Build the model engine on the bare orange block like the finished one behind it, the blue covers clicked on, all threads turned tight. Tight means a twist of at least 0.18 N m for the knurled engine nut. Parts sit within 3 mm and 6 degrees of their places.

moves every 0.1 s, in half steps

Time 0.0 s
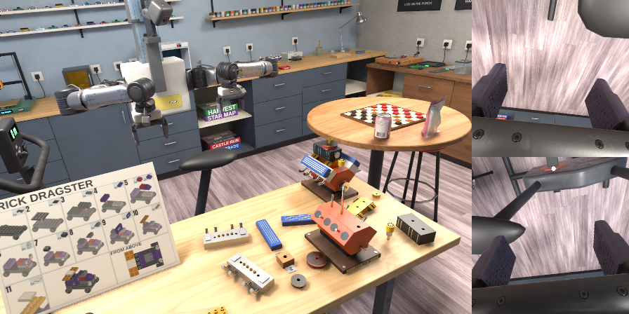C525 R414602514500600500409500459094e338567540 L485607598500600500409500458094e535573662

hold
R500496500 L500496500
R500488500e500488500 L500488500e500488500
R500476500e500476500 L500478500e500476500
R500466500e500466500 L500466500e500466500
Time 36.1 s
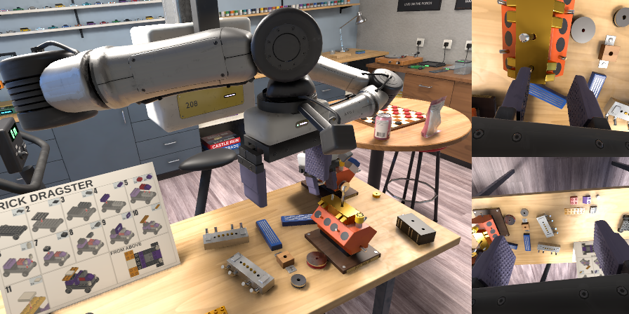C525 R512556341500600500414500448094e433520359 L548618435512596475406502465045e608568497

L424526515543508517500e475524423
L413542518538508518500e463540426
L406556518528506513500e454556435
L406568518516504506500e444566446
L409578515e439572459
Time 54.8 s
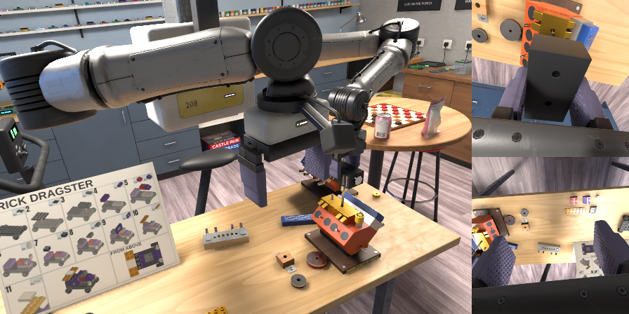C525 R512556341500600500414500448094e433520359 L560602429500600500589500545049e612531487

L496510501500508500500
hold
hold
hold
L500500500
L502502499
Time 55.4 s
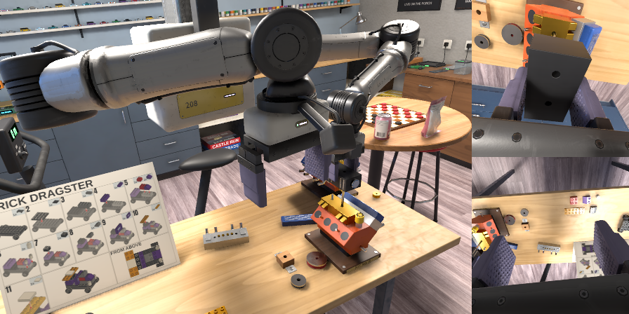C525 R512556341500600500414500448094e433520359 L559604429500600500591500542049e612532486

L502504499501500502500
L500508500
L500510500
L500510500
L500510500
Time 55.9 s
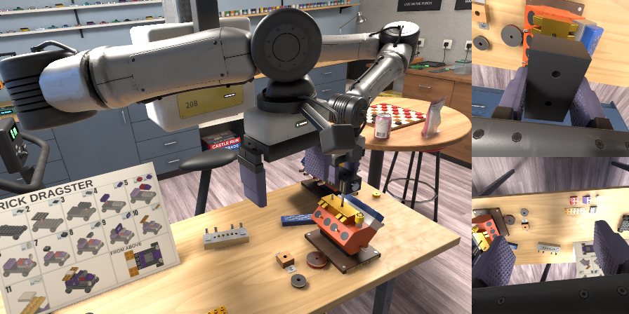C525 R512556341500600500414500448094e433520359 L559606429499600501591500542049e612533486

L500510500
L500510500
L500510500
L502512499
L502510499
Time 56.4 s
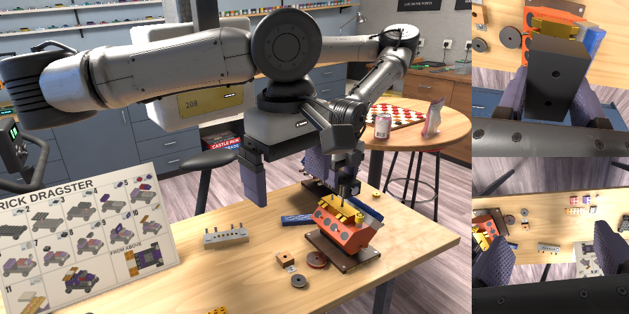C525 R512556341500600500414500448094e433520359 L559609429499600501591500542049e612535485

L500510500
L500510500
L500512500
L500510500
L500510500
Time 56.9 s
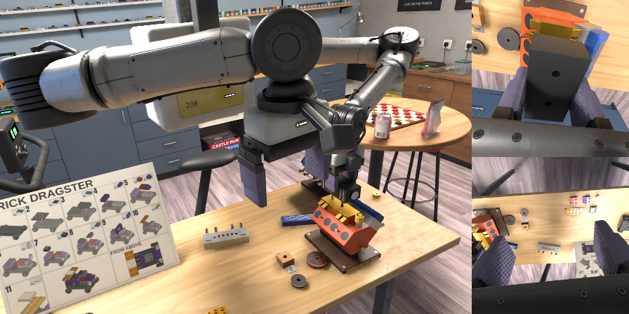C525 R512556341500600500414500448094e433520359 L559612429499600501591500542049e612536485

L500510500
L500510500
L500510500
L500512500
L500512500
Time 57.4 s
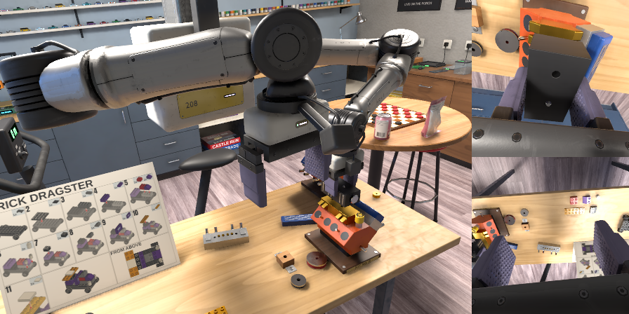C525 R512556341500600500414500448094e433520359 L559615429499600501591500542049e611538484

L500510500
L500510500
L500510500
L500510500
L500510500
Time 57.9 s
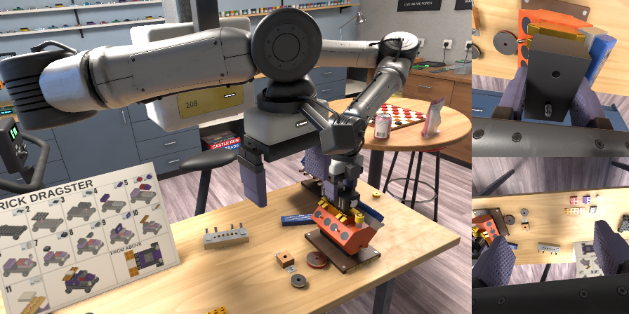C525 R512556341500600500414500448094e433520359 L559619429499600501591500542049e611540484

L500512500
L500512500
L500510500
L502506499
hold
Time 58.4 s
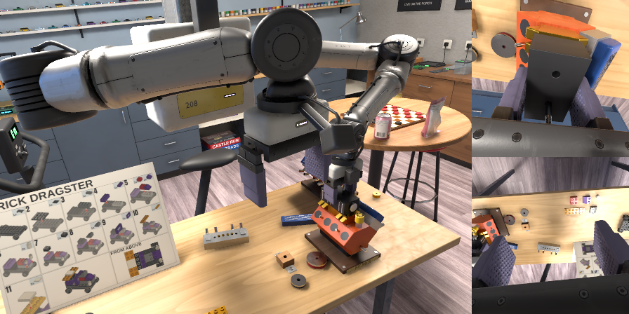C525 R512556341500600500414500448094e433520359 L559621429499600500591500542049e611542483

hold
L500502500500500500510
hold
hold
hold
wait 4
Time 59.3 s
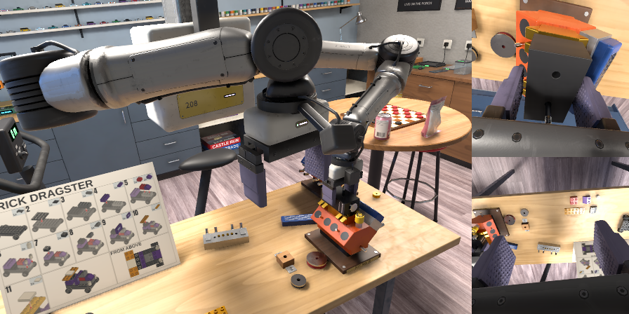C525 R512556341500600500414500448094e433520359 L559622429500600500591500542059e611542483

L500484500
L500468500e501478502
L498454497498494494500e498470494
L490448492496488486491e496470483
L478452481489478476500e485474457
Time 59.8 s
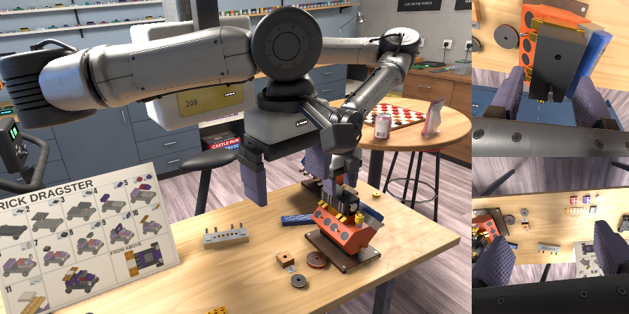C525 R512555341500600500414500448094e433520359 L558612428504600499589497546059e611536482

L465466473485470467500
L450486459480468463500
L437510449477468465500
L428532443477470470500
L424548440478474471500
